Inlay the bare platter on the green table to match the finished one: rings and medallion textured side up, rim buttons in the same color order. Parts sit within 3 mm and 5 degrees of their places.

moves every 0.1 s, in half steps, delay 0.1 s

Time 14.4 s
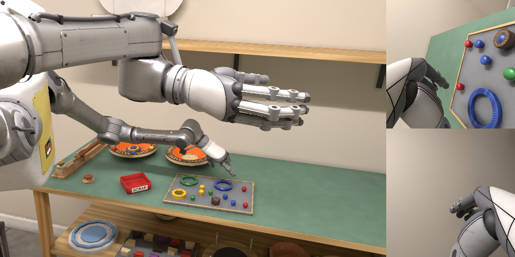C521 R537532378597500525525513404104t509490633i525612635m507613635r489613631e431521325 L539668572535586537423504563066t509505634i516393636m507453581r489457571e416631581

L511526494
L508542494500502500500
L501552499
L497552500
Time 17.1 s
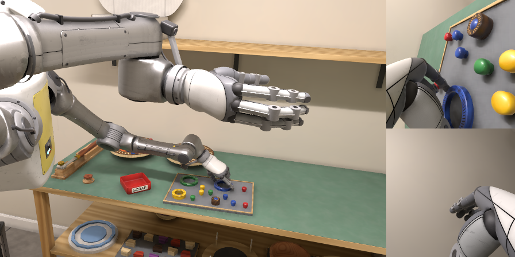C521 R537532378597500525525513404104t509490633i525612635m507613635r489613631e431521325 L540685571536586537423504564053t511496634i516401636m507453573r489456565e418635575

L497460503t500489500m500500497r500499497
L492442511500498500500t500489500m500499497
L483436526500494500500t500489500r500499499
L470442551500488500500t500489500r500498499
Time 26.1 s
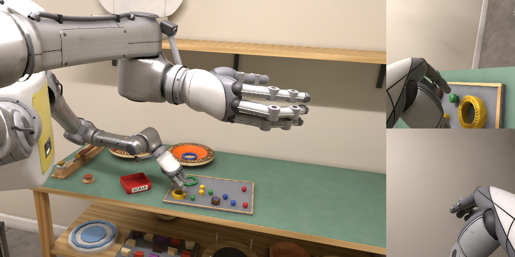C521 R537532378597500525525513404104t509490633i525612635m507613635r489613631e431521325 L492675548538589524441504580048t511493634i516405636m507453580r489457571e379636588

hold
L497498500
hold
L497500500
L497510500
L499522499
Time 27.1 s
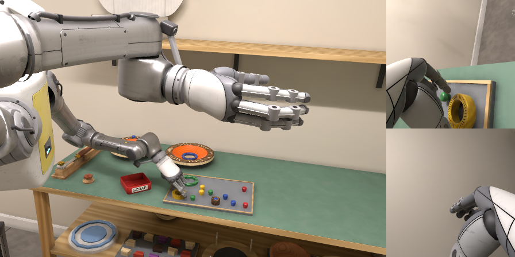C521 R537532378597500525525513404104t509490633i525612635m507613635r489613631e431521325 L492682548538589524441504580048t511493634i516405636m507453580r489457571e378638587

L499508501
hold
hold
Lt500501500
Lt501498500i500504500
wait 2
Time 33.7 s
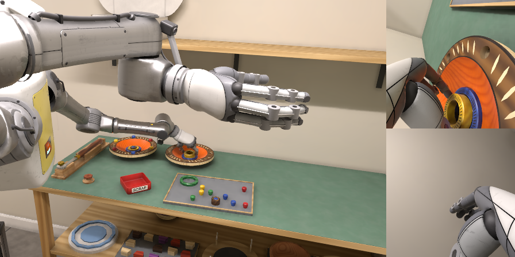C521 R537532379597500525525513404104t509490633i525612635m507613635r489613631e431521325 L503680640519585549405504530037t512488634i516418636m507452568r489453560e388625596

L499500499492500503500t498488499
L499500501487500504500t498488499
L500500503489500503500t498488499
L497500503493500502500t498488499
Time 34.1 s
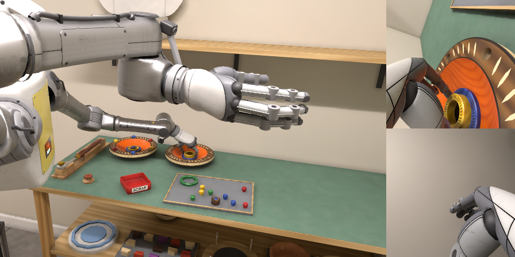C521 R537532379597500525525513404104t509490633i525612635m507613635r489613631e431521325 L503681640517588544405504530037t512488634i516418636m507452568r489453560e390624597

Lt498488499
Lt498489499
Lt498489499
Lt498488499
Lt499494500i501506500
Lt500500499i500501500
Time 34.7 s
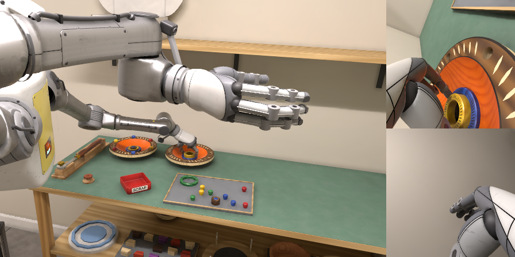C521 R537532379597500525525513404104t509490633i525612635m507613635r489613631e431521325 L503681640517589542405504530037t512488634i516418636m507452568r489453560e390622598

Lt500501500i500499500
hold
L499498499t500500501i500499500
Lt500501500i500499500
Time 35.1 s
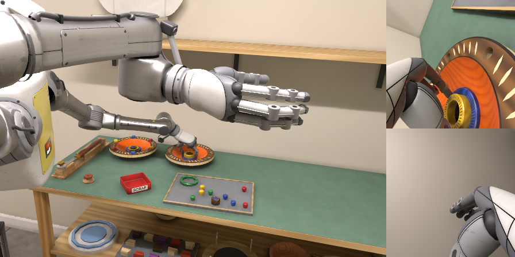C521 R537532379597500525525513404104t509490633i525612635m507613635r489613631e431521325 L503681640517589542405504530040t512490634i516416636m507452568r489453560e390622598

Lt499504500i500495500m500500501
Li500492500m500501506r500502505
Lt500501500
Lt500499500m500500507r500501506
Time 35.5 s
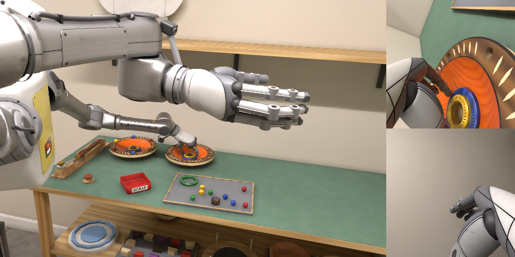C521 R537532379597500525525513404104t509490633i525612635m507613635r489613631e431521325 L503681640517589542405504530045t511493634i516411636m507452570r489454562e390622598

Lt501498500m500500506r500501506
Lt501497500m500500505
Lm500500503r500501503
hold
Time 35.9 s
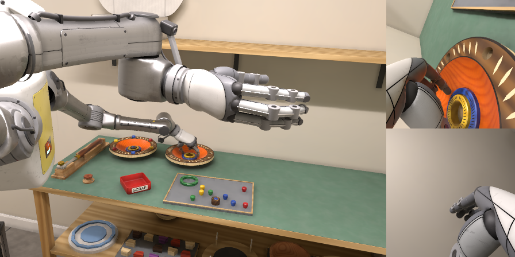C521 R537532379597500525525513404104t509490633i525612635m507613635r489613631e431521325 L503681640517589542405504530045t512491634i516408636m507453578r489456570e390622598

Lm500500501
L499488499t500502500i500498500r500500501
L499468499
L501450487500502500500t500498500i500502500
L506442465500504500500t501494500i500507499
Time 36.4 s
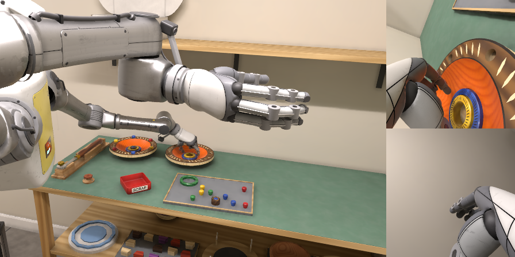C521 R537532379597500525525513404104t509490633i525612635m507613635r489613631e431521325 L503678640517589542405504530045t512491634i516407636m507453580r489456571e390621599

L513448435500508500500t502491500i500510499e499502499
L523462408500514500500t500497500i500502500r500500499
L526480392500518500500t500502500i500501500r500501500
L526490389501520499500t500500501i500502500
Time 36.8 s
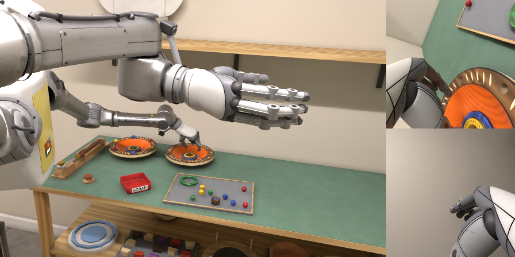C521 R536532379597500525525513404104t509490633i525612635m507613635r489613631e431521325 L506668628520589541407504536034t513484634i516415635m507453580r489456571e388621599

L525496388501522499500t500498500
L525498388501524499500
L526498389501526499500t501497499r500499500
L526498389500526500500t500499500i500503500
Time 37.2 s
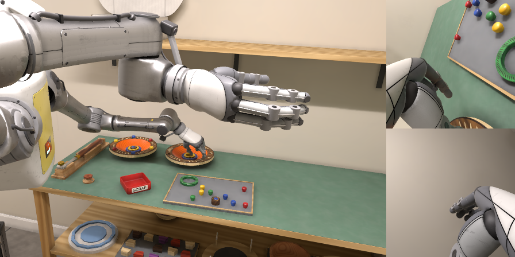C521 R537532378597500525525513404104t509490633i525612635m507613635r489613631e431521325 L512667604527588539413504550033t513484634i516416635m507453580r489457572e391625596

L526498389500526500500t500494499i500508499m500500498r500499498
L525498388499526499500t500499500i500500501m500501500r500501500
L526498389500524497500i500497500m500500501r500501500
L526498389501522499500r500500501
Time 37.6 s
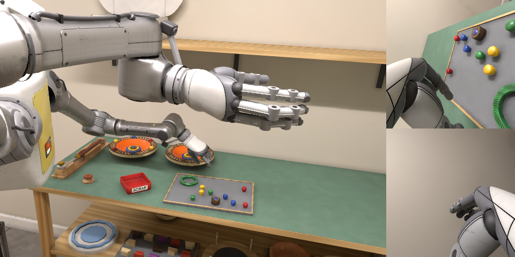C521 R537532378597500525525513404104t509490633i525612635m507613635r489613631e431521325 L519667581534588534424504565026t514480633i516421635m507453579r489456571e397627592

L525498391501520499500e546520464
L524502392500518500500e546522461
L524504398499514499500e546522458
L523508408499510499500e542522457
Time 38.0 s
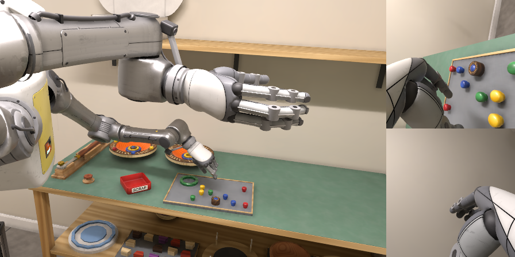C521 R537532378597500525525513404104t509490633i525612635m507613635r489613631e431521325 L525667557539587530435503576030t513481634i516417635m507453580r489457571e406632585

L519512423500506500500e535522456
L512520436
L508526455
L504530476
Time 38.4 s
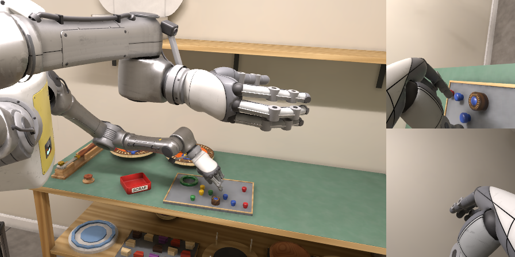C521 R537532378597500525525513404104t509490633i525612635m507613635r489613631e431521325 L529670540540587528438503579030t513481634i516417635m507453580r489456572e414636576

L500524494
L497512500
hold
hold
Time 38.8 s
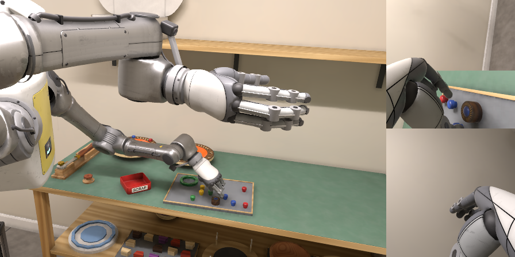C521 R537532378597500525525513404104t509490633i525612635m507613635r489613631e431521325 L530675537541587528438503579030t513481634i516417635m507453580r489456572e414639573

hold
hold
L497498503
hold
L497498503
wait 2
L497516503
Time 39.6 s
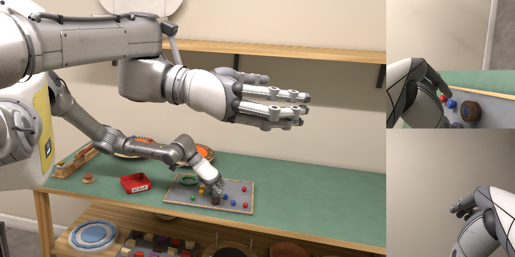C521 R537532378597500525525513404104t509490633i525612635m507613635r489613631e431521325 L530675537541587528438503579030t513481634i516417635m507453580r489456572e414639573

L497530503
L497534500
L497526500
L497514500
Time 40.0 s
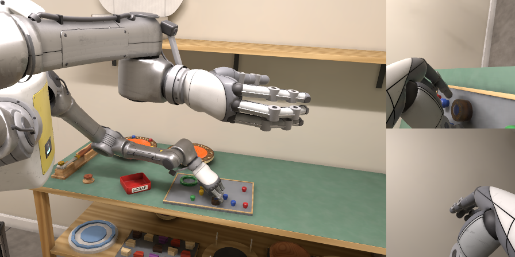C521 R537532378597500525525513404104t509490633i525612635m507613635r489613631e431521325 L530681537540587528438503579030t513481634i516417635m507453580r489456572e413640571

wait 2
Lt500498500i500501500
Lt501495500i500504500
hold
Lt501496500i500504500
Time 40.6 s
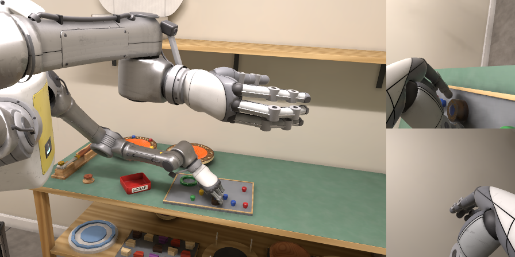C521 R537532378597500525525513404104t509490633i525612635m507613635r489613631e431521325 L530682537541587528438503579028t514479634i516418635m507453580r489456572e413641571

Lt501497500i500503500
Li500504500
Lt501497500
Li499503500
Lt500497500i499503500
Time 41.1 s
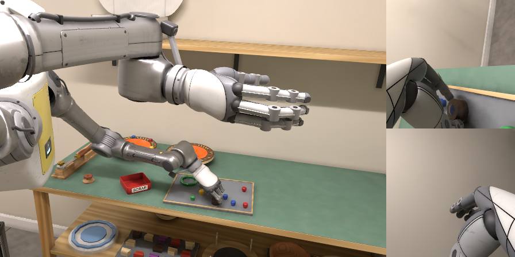C521 R537532378597500525525513404104t509490633i525612635m507613635r489613631e431521325 L530682537541587528438503579020t514474634i517424635m507453580r489456572e413641571

Lt500499500i500501500
Lt500495499i501505499m500500498r500500498
Lt500491498i501510498m500500496r500500497
Lt500490498i501510498r500500497
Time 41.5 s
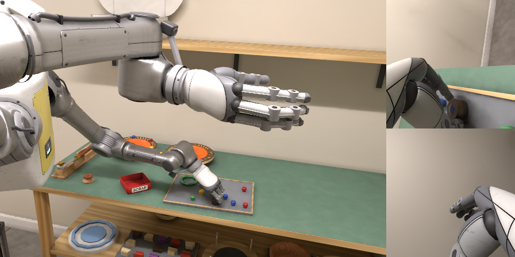C521 R537532378597500525525513404104t509490633i525612635m507613635r489613631e431521325 L530682537541587528438503579018t515473634i516424635m507453579r489456570e413641571

Lt500489498i501511498m500500497r500500497
Lt500489498m500500497r500500497
Lt500489498m500500497r500500497
Lt500489498m500500497r500499497
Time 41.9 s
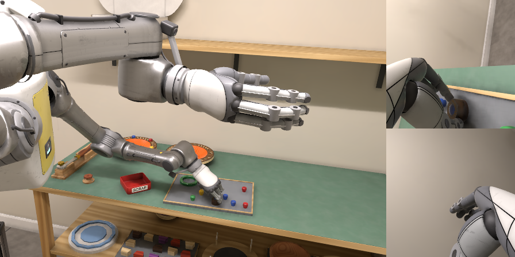C521 R537532378597500525525513404104t509490633i525612635m507613635r489613631e431521325 L530682537541587528438503579017t515473634i516425635m507453575r489456566e413641571

L499496501t500489498m500500497r500499497
L499480501t500489498m500500497r500499497
L497460503t500489498m500500497r500499497
L493442516499498499500t500489498m500500497
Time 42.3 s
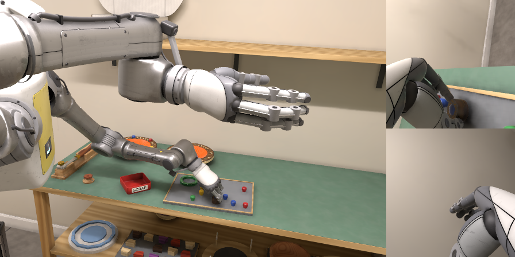C521 R537532378597500525525513404104t509490633i525612635m507613635r489613631e431521325 L530680537541587528438503579017t515473634i516425635m507453571r489455562e413640571

L488434533499494499500t500489497m500499498r500499498
L481442563500488500500t500489497r500499499
L475456587500484500500t500489497m500499499
L472474601500482500500t500490498
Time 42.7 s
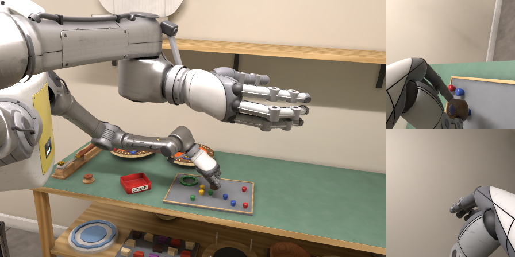C521 R537532378597500525525513404104t509490633i525612635m507613635r489613631e431521325 L527668546539587530434504575018t515473634i516425635m507452568r489454560e411636577

L471484605500480500500t500490498
L471494608500478500500t500490498
L472496607500476500500t500489498
L471498605501476501500t500489498
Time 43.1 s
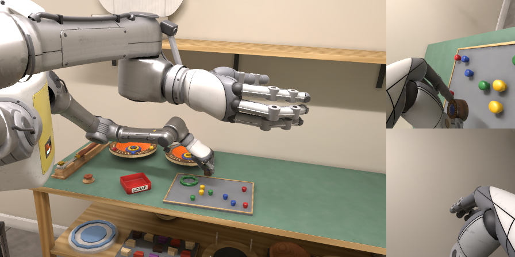C521 R537532378597500525525513404104t509490633i525612635m507613635r489613631e431521325 L522665569535587535423504564018t515473634i516425635m507451568r489454560e403633586

L471498605501476501500t500489498e469496515
L471500605500474500500t500489497e470498510
L471500605501474499500t500489497
L469498607503476500500t499489497
